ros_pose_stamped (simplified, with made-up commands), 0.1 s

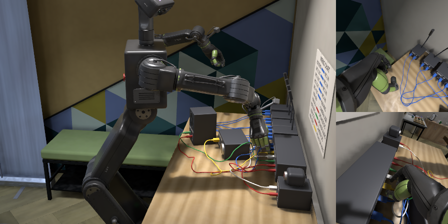R 537 -132 60, 36 -10 -93, -31 -95 -1, 15, tips 15 25 124, 16 67 125, 6 44 74, -10 40 66, -21 40 59. L 421 390 294, 29 -47 -84, -60 -77 22, 16, tips 17 -25 106, 17 -70 108, 6 -44 74, -10 -40 66, -22 -39 60. Base. Camera 13 -1622 794, 6 94 -35, 100 -6 0
right_pose: {position: {x: 0.5374, y: -0.1321, z: 0.0595}, orientation: {x: 0.969, y: -0.153, z: 0.190, w: 0.023}}
right_gripper: {position: 0.0150}
right_thumb: {thumb_x: 0.0150, thumb_y: 0.0255, thumb_z: 0.1241}
right_index: {index_x: 0.0155, index_y: 0.0673, index_z: 0.1253}
right_middle: {middle_x: 0.0061, middle_y: 0.0437, middle_z: 0.0742}
right_ring: {ring_x: -0.0101, ring_y: 0.0400, ring_z: 0.0661}
right_little: {little_x: -0.0213, little_y: 0.0395, little_z: 0.0593}
left_pose: {position: {x: 0.4207, y: 0.3896, z: 0.2935}, orientation: {x: 0.916, y: -0.283, z: 0.214, w: 0.189}}
left_gripper: {position: 0.0163}
left_thumb: {thumb_x: 0.0170, thumb_y: -0.0253, thumb_z: 0.1063}
left_index: {index_x: 0.0168, index_y: -0.0695, index_z: 0.1082}
left_middle: {middle_x: 0.0064, middle_y: -0.0438, middle_z: 0.0738}
left_ring: {ring_x: -0.0103, ring_y: -0.0402, ring_z: 0.0656}
left_little: {little_x: -0.0217, little_y: -0.0392, little_z: 0.0596}
base: {forward: 0.0000, left: 0.0000, turn_left: 0.000}

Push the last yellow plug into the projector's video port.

right_pose: {position: {x: 0.5390, y: -0.1319, z: 0.0505}, orientation: {x: 0.969, y: -0.153, z: 0.190, w: 0.023}}
right_thumb: {thumb_x: 0.0151, thumb_y: 0.0254, thumb_z: 0.1240}
right_index: {index_x: 0.0154, index_y: 0.0674, index_z: 0.1253}
right_middle: {middle_x: 0.0063, middle_y: 0.0437, middle_z: 0.0741}
right_ring: {ring_x: -0.0102, ring_y: 0.0402, ring_z: 0.0657}
right_little: {little_x: -0.0210, little_y: 0.0396, little_z: 0.0593}
left_pose: {position: {x: 0.4208, y: 0.3896, z: 0.2934}, orientation: {x: 0.916, y: -0.283, z: 0.214, w: 0.188}}
left_gripper: {position: 0.0167}
left_thumb: {thumb_x: 0.0172, thumb_y: -0.0246, thumb_z: 0.1070}
left_index: {index_x: 0.0170, index_y: -0.0700, index_z: 0.1076}
left_middle: {middle_x: 0.0064, middle_y: -0.0438, middle_z: 0.0736}
left_ring: {ring_x: -0.0104, ring_y: -0.0402, ring_z: 0.0657}
left_little: {little_x: -0.0209, little_y: -0.0394, little_z: 0.0591}
base: {forward: 0.0001, left: 0.0001, turn_left: 0.000}
